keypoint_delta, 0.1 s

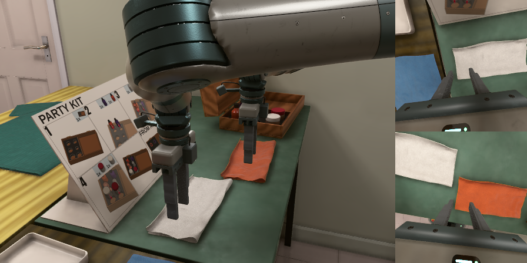R 139 476 936, 0 100 0, 30 0 95, 50. L -58 477 686, 0 100 0, 36 0 93, 50. Base. Camera 558, -1 39 92, 100 3 0

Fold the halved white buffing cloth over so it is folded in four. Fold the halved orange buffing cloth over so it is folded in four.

R497511500501500504498500495 L497511498500499498502501507 B500500500
